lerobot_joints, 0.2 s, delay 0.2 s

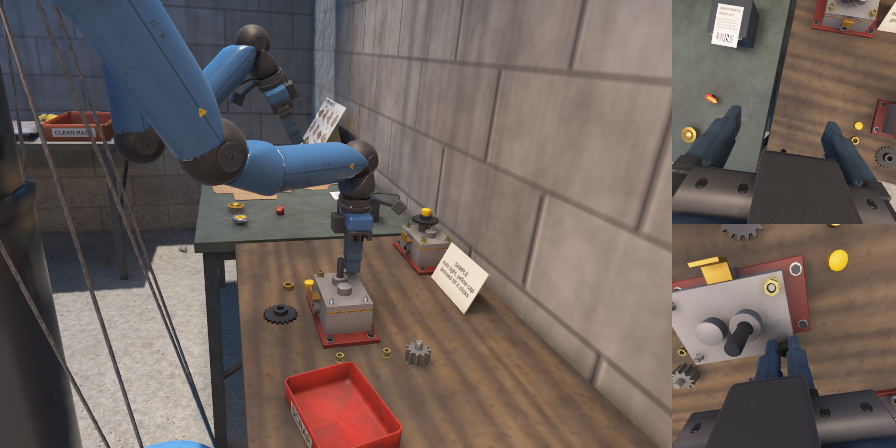R joints -33 24 62 0 -87 -147, 498 56 94, 0 0 -100, -1 100 0, 12. L joints 23 -5 139 1 -107 -22, 412 350 318, 43 16 -89, 4 -99 -16, 94. Torso joints 823. Base. Camera 257 -781 517, 22 91 -36, 97 -22 4
{"right_j1.pos": -33.0, "right_j2.pos": 24.5, "right_j3.pos": 62.3, "right_j4.pos": -0.1, "right_j5.pos": -86.8, "right_j6.pos": -147.3, "right_grip.pos": 13, "left_j1.pos": 22.7, "left_j2.pos": -5.4, "left_j3.pos": 139.4, "left_j4.pos": 1.1, "left_j5.pos": -107.0, "left_j6.pos": -22.0, "left_grip.pos": 100, "t1.pos": 823.1, "forward.pos": 0.0, "left.pos": 0.0, "turn_left.pos": 0.0}

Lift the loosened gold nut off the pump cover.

{"right_j1.pos": -32.8, "right_j2.pos": 23.2, "right_j3.pos": 70.5, "right_j4.pos": -0.1, "right_j5.pos": -93.7, "right_j6.pos": -141.5, "right_grip.pos": 0, "left_j1.pos": 22.7, "left_j2.pos": -5.4, "left_j3.pos": 139.5, "left_j4.pos": 1.0, "left_j5.pos": -107.0, "left_j6.pos": -22.0, "left_grip.pos": 100, "t1.pos": 823.1, "forward.pos": 0.0, "left.pos": -0.1, "turn_left.pos": 0.0}
